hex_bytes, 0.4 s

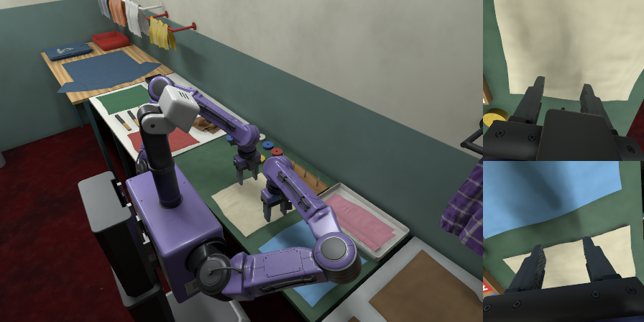R 93 820 709, 0 100 0, -89 0 -45, 55. L -1 820 896, 0 100 0, -89 0 -45, 55. Base. Camera 887, -2 63 78, 100 3 0

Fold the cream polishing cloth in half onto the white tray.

80080080080080080069A7FE7FF8038008008006B580080096F
